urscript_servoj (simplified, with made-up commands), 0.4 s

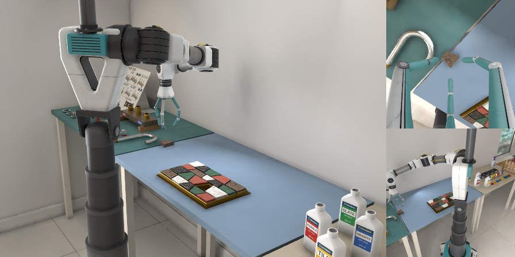R joints 77 19 -94 60 -97 76 -21, 622 -47 108, 0 0 -100, -45 -89 0, 71, tips 0 -43 199, 36 20 199, -36 20 200. Torso joints 489. Base. Camera -1282 -682 752, 92 24 -31, 25 -97 0
servoj([1.3374, 0.3382, -1.6443, 1.0429, -1.6931, 1.3269, -0.3721])
rq_move(152)
set_thumb([0.000, -0.043, 0.199])
set_index([0.036, 0.020, 0.199])
set_middle([-0.036, 0.020, 0.200])
set_torso([0.489])
set_base([0.000, 0.000, 0.0000])

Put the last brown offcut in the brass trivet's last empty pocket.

servoj([1.2995, 0.3286, -1.6253, 1.0160, -1.7223, 1.3115, 0.4346])
rq_move(145)
set_thumb([0.000, -0.045, 0.199])
set_index([0.039, 0.022, 0.199])
set_middle([-0.038, 0.022, 0.200])
set_base([0.000, 0.000, 0.0001])
